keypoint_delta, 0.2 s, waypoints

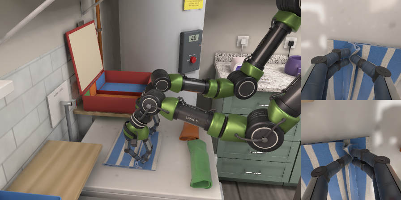R 1 597 974, 12 99 -2, 98 -12 -13, 0, tips 0 -7 143, 12 8 145, -12 8 146. L -31 597 780, 11 99 -1, -98 12 13, 0, tips 0 7 143, 12 -9 146, -12 -9 145. Base. Camera 628, 0 42 91, 100 -1 0

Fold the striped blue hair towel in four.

R511503499491501500491502500t500510495i500491496m500490496 L511503498491501502491502502t500490496i500509496m500509496 B500500500
